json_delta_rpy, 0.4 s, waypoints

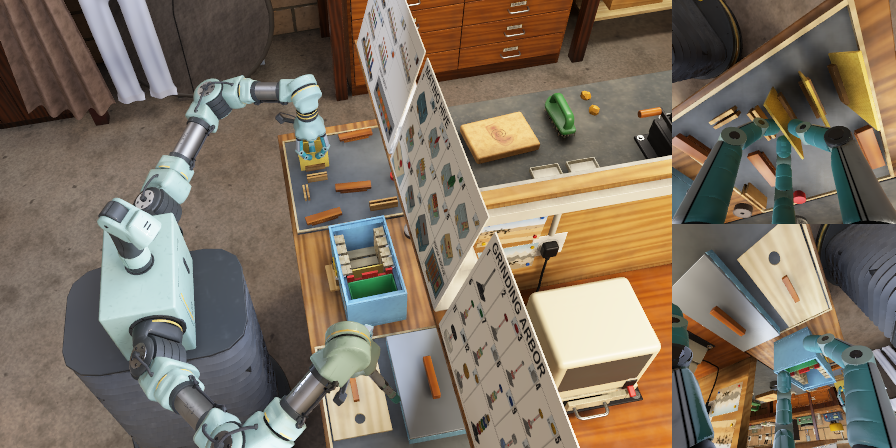R 484 -320 230, 13 34 -93, -50 84 23, 101, tips 0 -109 130, 29 16 146, -29 17 147. L 475 419 77, 0 -3 -100, 0 100 -3, 12, tips 0 14 146, 12 -7 147, -12 -7 147. Base. Camera 414 -936 1527, 5 60 -80, 98 -16 -7

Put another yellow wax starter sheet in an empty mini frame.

{"right": {"position": {"x": -0.1, "y": 0.2, "z": 0.1}, "rotation": {"roll": 0.1, "pitch": 0.0, "yaw": 0.0}, "grip": 0.72, "thumb": {"thumb_x": 0.0, "thumb_y": -0.5, "thumb_z": 0.4}, "index": {"index_x": 0.2, "index_y": 0.2, "index_z": 0.0}, "middle": {"middle_x": 0.5, "middle_y": -0.2, "middle_z": -0.2}}, "left": {"position": {"x": 0.0, "y": 0.0, "z": 0.1}, "grip": 0.01, "thumb": {"thumb_x": 0.0, "thumb_y": -1.5, "thumb_z": 0.4}, "index": {"index_x": -2.5, "index_y": 1.2, "index_z": -0.6}, "middle": {"middle_x": 6.1, "middle_y": 4.0, "middle_z": 0.2}}}
